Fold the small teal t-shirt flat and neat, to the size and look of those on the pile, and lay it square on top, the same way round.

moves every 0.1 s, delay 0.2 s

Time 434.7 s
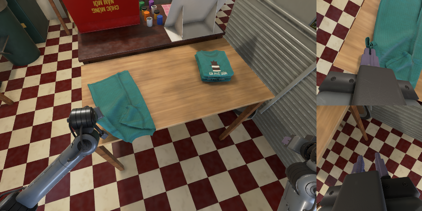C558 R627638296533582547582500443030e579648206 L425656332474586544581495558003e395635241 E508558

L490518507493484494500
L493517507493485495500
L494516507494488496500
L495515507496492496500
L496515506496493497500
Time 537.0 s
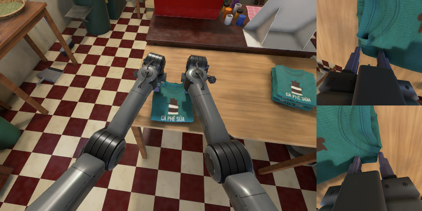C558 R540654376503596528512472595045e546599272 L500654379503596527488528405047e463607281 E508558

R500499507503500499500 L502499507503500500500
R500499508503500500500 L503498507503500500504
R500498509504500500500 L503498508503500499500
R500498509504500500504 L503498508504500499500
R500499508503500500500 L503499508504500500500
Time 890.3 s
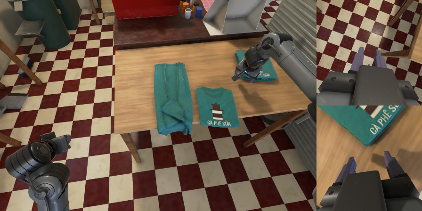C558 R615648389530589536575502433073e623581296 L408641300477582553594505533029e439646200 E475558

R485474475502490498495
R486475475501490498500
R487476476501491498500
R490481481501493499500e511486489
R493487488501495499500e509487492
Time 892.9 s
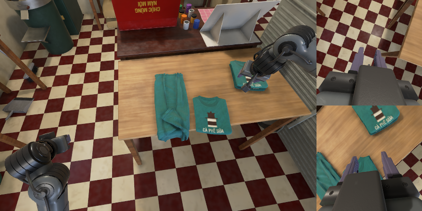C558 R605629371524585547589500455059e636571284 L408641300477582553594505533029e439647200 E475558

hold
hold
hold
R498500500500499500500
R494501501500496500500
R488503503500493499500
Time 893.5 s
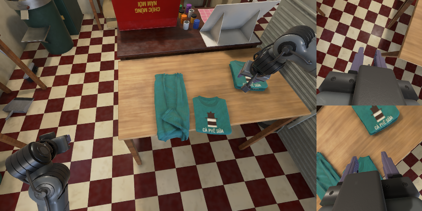C558 R605629371524585547589500455059e636571284 L408641300477582553594505533029e439646200 E475558

R483504504500490498500
R477505504500487497500
R472507503500484496500e494511505
R467508503500481496500e494514505
R463510502500479496500e494513505
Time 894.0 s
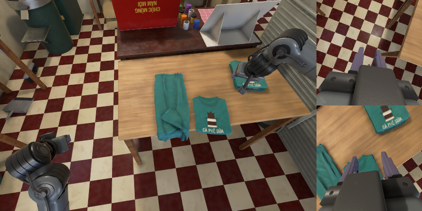C558 R595631372518584551596496472059e634574286 L408641300477582553594505533029e439646200 E475558

R458510501501477496500e493514505
R455511499502475495500e493517504
R453511497503474495500e492519503
R451511494503473495500e492522502
R451510492504472495500e494525499
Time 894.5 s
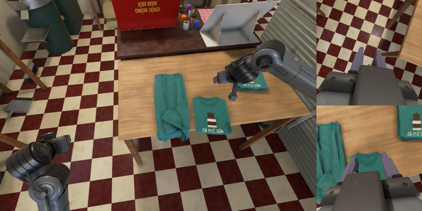C558 R573637373502582557598487516059e630583289 L408641300477582553594505533029e439646200 E475558

R453509490506473495500e494526497
R456508487507474495500e495526494
R459507486508475495500e495528491
R463505486510476495500e495529488
R469504486511478495500e496530484 L500500500
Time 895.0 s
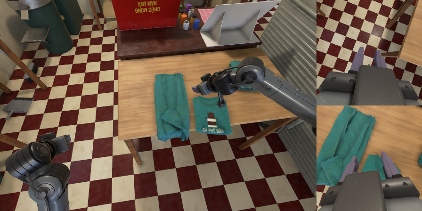C558 R547642367479577560576474560059e625598287 L408641300477582553594505533029e439646200 E475558

R476502486511480494500e497530481
R483501487512483494500e498528478
R489500489512485493500e499526477
R496500490512487492500e499525475
R502499492512490492500e500523472
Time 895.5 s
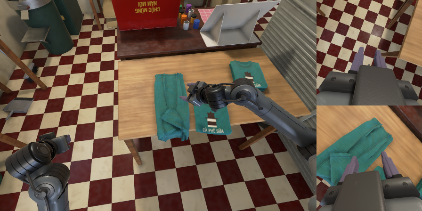C558 R533643360463567564545453575059e624614277 L408641300477582553594505533029e439646200 E475558

R508500493511492491500e501521470
R514500493510494490500e501518470
R518501494509495490500e502516469
R521501495509497490500e502513470
R523502495508498489500e502511471
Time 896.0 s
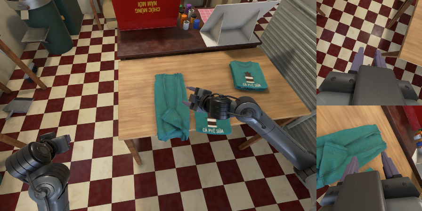C558 R537643355463560571523432569059e624625261 L408641300477582553594505533029e439646200 E475558

R524502495506498489500e502508474
R523501496505499490500e502506476
R522502496505500491500e501505478
R520502496504500492500e501504480
R517502496502500493500e501502485
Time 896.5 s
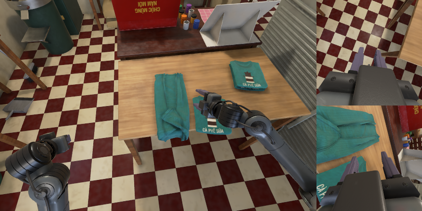C558 R550644353472557577506421561059e625629246 L408641300477582553594505533029e439647200 E475558

R513501497502500494500e501501489
R509500498e500501492
R505500499500500498500
hold
hold
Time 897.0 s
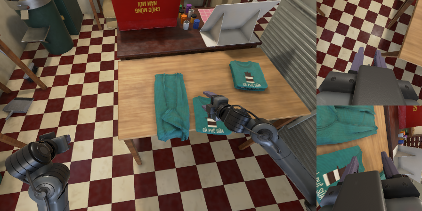C558 R557645351478557579497418557059e626630241 L408641300477582553594505533029e439646200 E475558

hold
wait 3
R499500500
R498500500 B500500499
R497500501 B500500497
R495500501 B500500496
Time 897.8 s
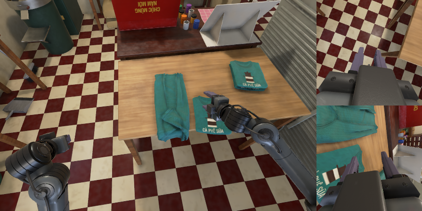C558 R557645351478557579496418558059e626630241 L408641300477582553594505533029e439646200 E475558

R494500501500499500500 B500500495
R492500502500498500500 B500500493
R491500502501498500500 B500500492
R490500502500498500500 B500500491
R489500502500498500500 B500500489
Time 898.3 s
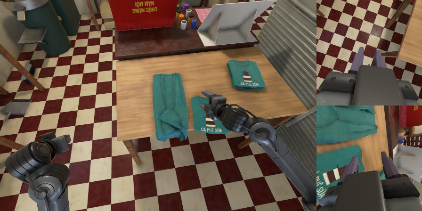C558 R554645352477557579495418557059e625630243 L408641300477582553594505533029e439646200 E475558

R487499503500498500500 B500500488
R486501503500497500500 B500500487
R485500503500497500500 B500500486
R484500502500497500500 B500500485
R482500503500497500500 B500500484
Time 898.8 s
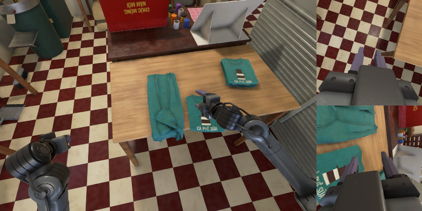C558 R547645353473557578493418557059e622632247 L408641300477582553594505533029e439646201 E475558

R481500503500497500500 B500499483
R480500503500496500500 B500499482
R480500503500496500500 B500500481
R478500502500496501500 B500500481
R476500501500496501500 B500500480
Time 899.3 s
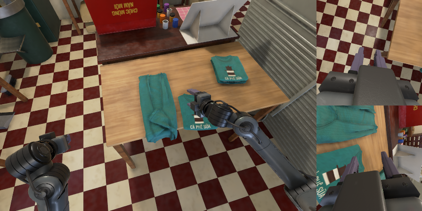C558 R536645355468557576489418556059e616634253 L408641300477582553594505533029e438646201 E475558

R476499501500496500500 B500500479
R477500501500495500500 B500500478
R476500501500495500500 B500500478
R474500500500495500500 B500500477
R474500500500495500500 B500500477
